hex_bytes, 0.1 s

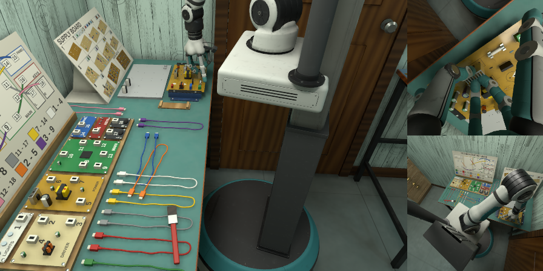R -13 613 1232, 11 99 -1, -99 11 7, 8, tips 0 -12 146, 100 -33 140, 7 10 146, -7 10 146, -100 -33 140. Base. Camera 1461, 1 62 78, 100 -1 0

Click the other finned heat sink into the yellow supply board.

8087FB80E7CF8267FAFFF800800800800800800800800800800800800800800800800800800
